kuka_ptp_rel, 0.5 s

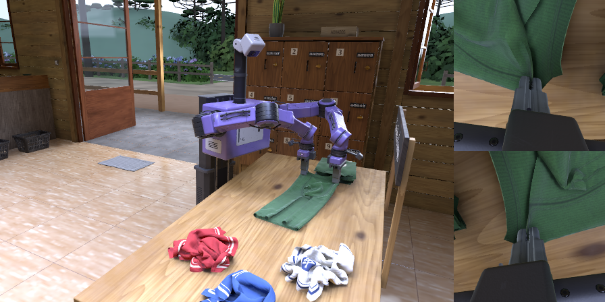R joints 108 -13 70 88 -48 -76 107, 341 176 868, -1 6 -100, 14 -99 -6, 3. L joints 103 45 68 103 -57 -95 -88, 500 191 869, 0 6 -100, -13 99 6, 3. Torso joints 699. Base. Camera 1088 -1157 1414, -66 69 -29, 72 70 2

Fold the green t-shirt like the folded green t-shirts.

R: PTP_REL {A1 3.31, A2 5.21, A3 7.62, A4 3.13, A5 2.70, A6 -0.02, A7 -0.84}
R: GRIP(5.7)
L: PTP_REL {A1 10.67, A2 -2.18, A3 -2.39, A4 -0.32, A5 12.26, A6 -13.80, A7 6.72}
L: GRIP(5.9)
SET_torso({t1 -0.9})
